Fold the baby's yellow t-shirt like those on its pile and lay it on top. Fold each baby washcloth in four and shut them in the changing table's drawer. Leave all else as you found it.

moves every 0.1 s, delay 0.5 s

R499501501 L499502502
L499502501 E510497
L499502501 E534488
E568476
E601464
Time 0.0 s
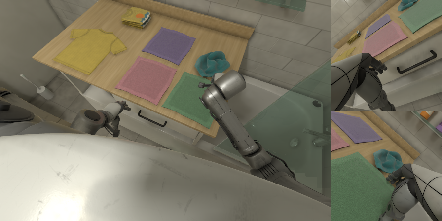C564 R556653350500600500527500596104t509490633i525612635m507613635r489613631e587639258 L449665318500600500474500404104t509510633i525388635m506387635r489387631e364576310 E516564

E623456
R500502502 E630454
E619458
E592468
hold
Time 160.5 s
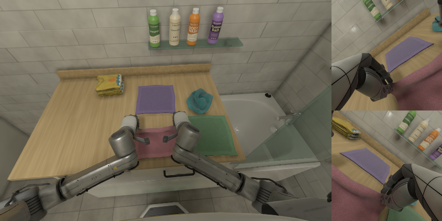C552 R515667353498596527492473596000t518545633i525562635m507562635r489557631e589645265 L463667348498596527508527404001t518455632i524437635m506438634r489442631e396636257 E495552

R501518483507500501500t500509497 L502517483507500501500t500492497
R501518487506500501500t500509497 L501518487506500500500t500492497
R501518490506500500500t500509497 L501518490506500500500t500492498
R501517494506500500500t500509497r500499500 L500517494506500500500t500492498
R500515496505499501500t500509497i499491497 L501515496505500500500t500492497
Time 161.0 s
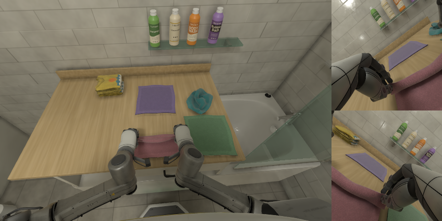C552 R516670339497591540492459591000t518545632i525562635m507561635r489557631e593646249 L464670334496591541508541409001t518455632i525438635m507439635r489443631e394638243 E495552

R500510498t500509497 L500510498t500492497i499509497m500504499
Rt500509497 Lt500492497
R501501500500500500500t500509497 Lt500492497
Rt500509497m500495498 Lt500492497
Rt500509497 Lt500492497
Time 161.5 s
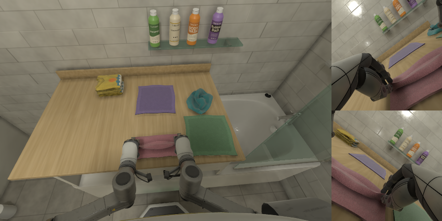C552 R516678334496586551493449586000t518546633i525562635m507562636r489557631e594646241 L465678329495586551508551414001t518455632i525437636m507438635r489443631e395640235 E495552

R500501499t500509497 Lt500492497
R499501499t500509497 Lt500491497
Rt500509497 Lt500491497
R499500499t500509497 Lt500491497
Rt500509497 Lt500491497
R500501499t500509497r500499500 Lt500491497r500501500
Rt500509497 Lt500491497
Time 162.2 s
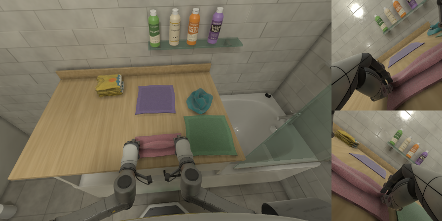C552 R516680334495585553492447585000t518546633i525562636m507562636r489556631e595645240 L465680328496585553508553416000t518455632i525437635m507439635r489443631e395640234 E495552

R500501500499500500500t500508497r499500500 L500500500499500500500t500493497r500499500
R500499501495500499500t500501499i499495498m499498498r500504500 L500499501495500500500t499499499i499505498m500501499r500496500
R500498502492501499500t499494501i499500499m499501499r500508500 L500499502492500500500t499507502i500499500m500497500r500492500
R500498502491501499500t498490502i500504500m500504500r500508500 L500499502491500499500t498509502i500496500m500495500r500491500
R500499502490500499500i500503500m500503500r500506500e498500511 L501499501490500499500t498509501r500494500
R500498502490500499500t499492500i500506500m500505500r500507500 L501498501490500499500t499508500i500495500m500495500r500494500
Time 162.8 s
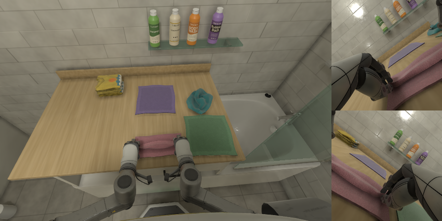C552 R516680334495585553492447585000t518546633i525562636m507562636r489555631e595646240 L465680328496585553508553416000t518455633i525437636m507439635r489444631e395640234 E495552

R500499502490500499500t500497500i500502500m500502500r500504500 L501498502490501500500t500502500i500499500m500498500r500498500e498498514
R500499501490500499500t499496499i500505500m500505500r500505500 L500499502490500500500t499504500i500496500m500496500r500496500
R499499501490500499500t500498500i500502500m500502500r500502500 L500499502490500499500t500502500
R499499501490500499500t499496500i500505500m500505500r500505500 L500499502490500499500t499506500i500494500m500494500r500494500
R500499501490500499500i500502500m500503500r500502500 L500499501490500499500t500502500i500498500m500498500r500498500
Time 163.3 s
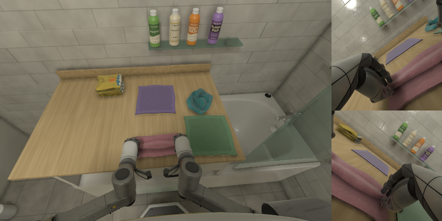C552 R516679334497591541492459591011t516537635i525564635m506564635r489564631e593646242 L465680329497591541509541409012t516463634i525435635m507435635r489434631e396640236 E495552

R500499502490500499500t499495500i500505500m500505500r500505500 L501499501490500499500t499504500i500496500m500496500r500496500
R500500502490500499500t500497500i500503500m500502500r500502500e496499518 L501499502490500499500i500498500r500498500
R500500502490500499500t499495500i500505500m500505500r500505500 L500500502490500500500t499505500i500495500m500494500r500495500
R500500502490500499500t500498500i500502500m500502500r500502500 L500500502491500500500t500502500i500498500m500498500r500498500
R499500502491500500500t499495500i500505500m500505500r500505500 L501500501491500500500t499505500i500495500m500496500r500495500e500497518
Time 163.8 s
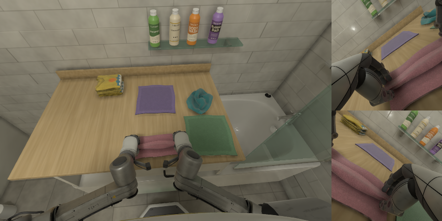C552 R516679334498597524492476597022t515532634i525570635m506570635r489570631e591647248 L465679329498597524508524403024t515469634i525429635m507429635r488429631e395639242 E495552

R500500501492500500500t500498500i500502500m500502500r500502500 L501500501491500499500t500502500i500498500m500498500r500498500
R500500501492500499500t499495500i500505500m500505500r500505500 L500500501492500499500t499505500i500495500m500495500r500495500
R500500501494500499500t499493500i500506500m500507500r500507500 L500500501494500500500t499506500i500494500m500494500r500494500
R500500500t499494500i500506500m500506500
L501500499499500500500
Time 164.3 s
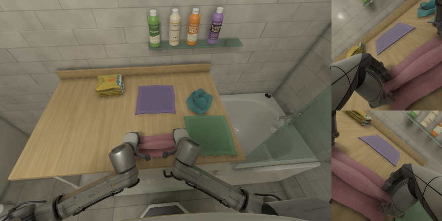C552 R516679335500600507491493599034t514526634i525576635m506576635r489576631e588647255 L465679330499600507509507401035t514475634i525424635m507423635r488423631e396639248 E495552

R500500499500500500500
hold
hold
R501501499
hold
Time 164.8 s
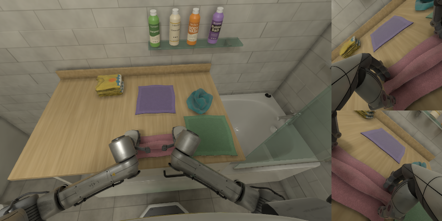C552 R515679335500600495491505599049t513518634i525583635m506584635r488584631e586647260 L465679330500600495508495400049t513482634i525416635m507416635r488416631e397638254 E495552

L501501500
hold
L501501499
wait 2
R500502499498500500500 L501501499498500500500
R501502499497500500500i500499500m500499500r500499500 L502502499497500500500r500501500
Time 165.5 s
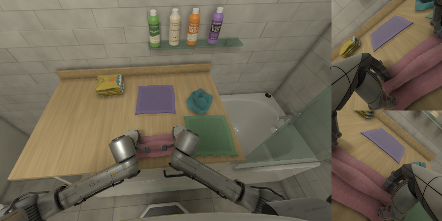C552 R515678335500600495491505599051t513517634i525585635m506585635r488585631e586647260 L465679330500600495508495400051t513483634i525416635m507416635r488415631e397638254 E495552

R501502500496500500500 L502502499496500500500
R501502499496500499500t500501500 L502502499496500499500t500499500i500501500m500501500
R501502498495500499500 L502502498495500499500
R501501496495500500500t500502500i500499500m500499500r500499500 L501501496496500500500t500498500i500502500r500501500
R501501494496500500500t500504500i500498500r500495500 L501500494496500500500t500496500i500502500r500504500
R501501492497500500500t500501500i500499500r500499500 L501500491496500500500t500499500m500501500r500502500
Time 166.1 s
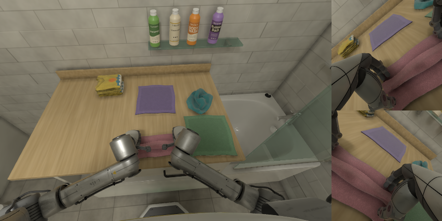C552 R516679335501600492491508599051t513517634i525584635m506584635r488585631e586647260 L466679330500600492509492401051t513483634i525416635m507416635r488415631e397638255 E495552

R501500489497500499500t500502500i500499500r500497500 L501500489497500500500t500497500i500502500r500503500
R502500487497500499500t500506499i500497500m500498500r500496500 L501500487497500500500t500493499i499504500m500503500r500505500
R501499486497500500500t500501500i500500501m500500501r500499500 L501500486497500500500t500501500i500501500m499500500r501500500
R501500487t500499500i500499500m500499500r500502500 L501500487t500502500m500501500r500498500
R501500491499500500500m500499500 L501500491499500500500
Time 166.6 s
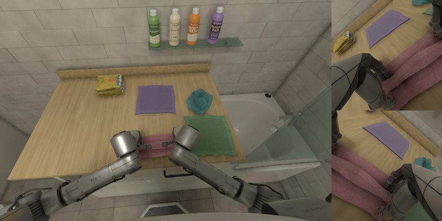C552 R516679333501599484491516598047t514520634i525583635m506583635r489582632e585647262 L466679328501599484508484402047t514480634i525418635m507416635r488418632e398638256 E495552

Rr500501500 Lm500501500
hold
hold
hold
R501501496t500501500r500499500 L501501496t500499500i500501500r500501500
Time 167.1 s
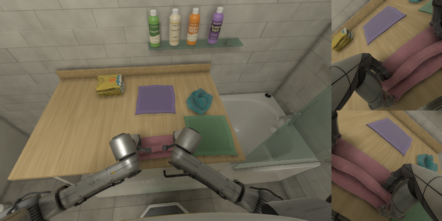C552 R516679327502598480491520598044t514521634i525581635m506582635r488581632e585647259 L467679322501598480508480402044t514479634i525419635m507418635r489419632e398638254 E495552

R501501493i500499500m500499500 L501501493m500501500
R501501490t500504500i500498500r500496500e503499499 L501501490t500496500i500503500r500505500
R501500490t500501500i500499500m500499500r500499500 L500500490t500499500i500501500r500501500
R501501489t500503500i500499500m500499500r500497500 L501501490t500498500i500502500r500503500
R501501489t500500501m500498500r500500499 L501501489i500501500m500501500r500499500e497499497
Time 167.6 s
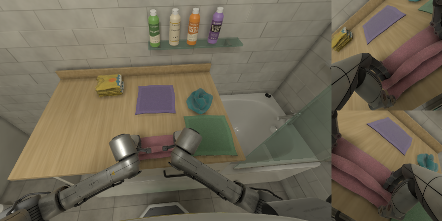C552 R517679327502598480491520598044t514521634i525581635m506581635r488582632e585647258 L467679321501598480508480402044t514480634i525419635m506419635r488418632e398638254 E495552

R502501488t500503500i500499500m500499500r500497500 L501501487t500497500i500502500r500503500
R502501487t500500499m500499500r500501500 L501501486t500493499i499504499m500502500r500504500
R502501485t500500499i500499500m500499500r500501500 L501501485t500500501i499500500r500500499
R502501484m500498500r500501500 L501501485t500501500i500499500r500499500
R502501484t500502500m500499500r500497500 L501501484m500502500r500498500
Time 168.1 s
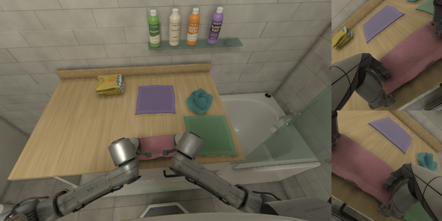C552 R517679322502598480491520598040t514524634i525579635m506580635r489578631e586647256 L467679317501598480509480402040t514477634i525422635m506420635r489422632e398639251 E495552

R502501486t500507499i500497499m500499499r500495500 L501501486i501500500
R501500489t500499500i500501500m501500500r500499500 L500500489
R501498492t500502500i500498500m500498500r500498500 L500498492
R501495494501500500500t499497501i500501501m500500501r500502500 L500495494501500500500
R502491495502500500500t500501500r500499500 L500491495502500500500
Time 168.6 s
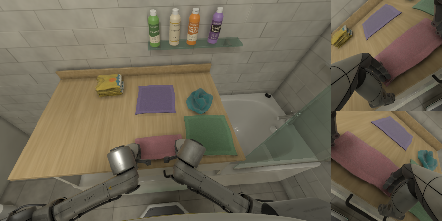C552 R518679315502598480491520598038t514524634i525578635m506578635r489578631e588647251 L468679310502598480508480402036t514475634i524423635m506422635r489423631e397639246 E495552

R501488496502500500500t500498500i500500501r500502500 L500488496502500500500
R501488497502500500500t500499500i500499500 L500488497502500500500e499499505
R500492498 L500493498e499499506
hold
L501500500
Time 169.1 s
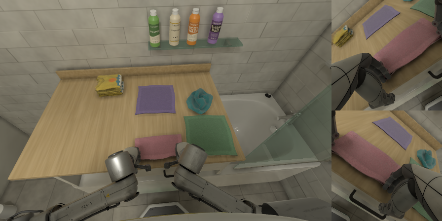C552 R519677311502598481491519598035t515526634i525577635m507576635r489576631e589647247 L468677306502598481508481402036t514475634i525423635m506423635r489423631e396640242 E495552

hold
hold
hold
B504500500
B515500500
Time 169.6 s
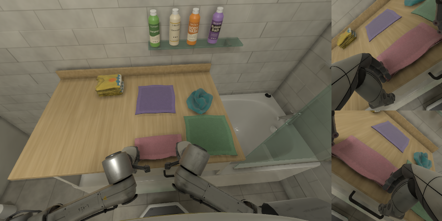C552 R519673310502599483491517598035t514525634i525576635m507577636r489577631e589647246 L467673305502599483509483402036t514475634i525423635m506423635r489423631e396639243 E495552

B530500500
B540500500
B540500501
B530500501
R501496492 B514500500
hold
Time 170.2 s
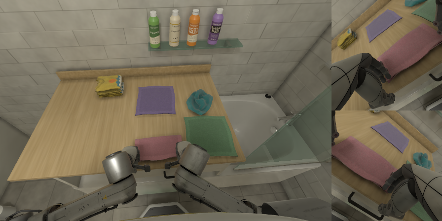C552 R519672312502599483491517598035t514525634i525576635m507577636r489577631e589648247 L467673307502599483508483402036t514475634i525423635m506423635r489423631e396639244 E495552

hold
hold
hold
hold
hold
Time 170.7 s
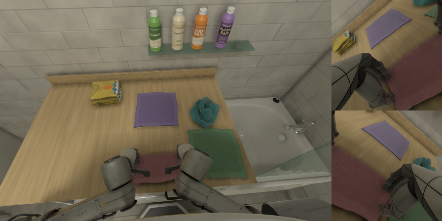C554 R520672300502598481492519598035t514525634i525576635m507577636r489577631e591645229 L468672294502598481509481402036t514475634i525423635m506423635r489422631e397637226 E495552

hold
hold
hold
hold
R500499507500500500500 L500499508500500500500
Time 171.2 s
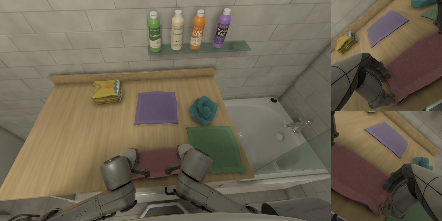C553 R519672303502598482491518598035t514525634i525576635m507577636r489577631e590646234 L468672298502598482509482402036t514475634i525423635m506423635r489422631e396638231 E495552

R499497513501500500500 L499497514501500500500
R499495518502500500500 L499495518502500500500
R499495521502500500500 L499495520
R499495525503500500500 L499494525503500500500
R499494529503500500500 L498495529503500501500e502493536
